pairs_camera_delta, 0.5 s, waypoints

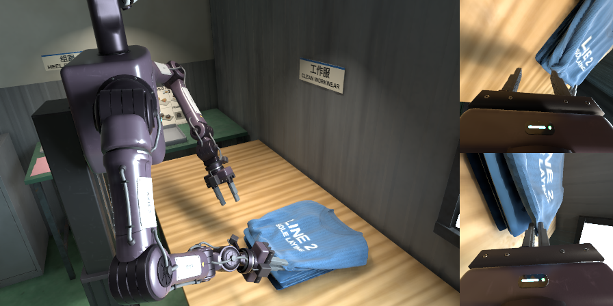R 160 341 980, 84 25 49, 40 -89 -23, 6. L -1 180 1226, 41 91 5, 75 -31 -58, 60. Base. Camera 842, -6 -90 -44

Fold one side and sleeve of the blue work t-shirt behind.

R: position x=+0 y=-3 z=-1 rotation rx=+0.3 ry=+0.1 rz=-0.3 grip=-6 | L: position x=-2 y=+10 z=-23 rotation rx=+4.0 ry=-16.4 rz=-7.1 | base forward=+0 left=+0 turn_left=+0.0
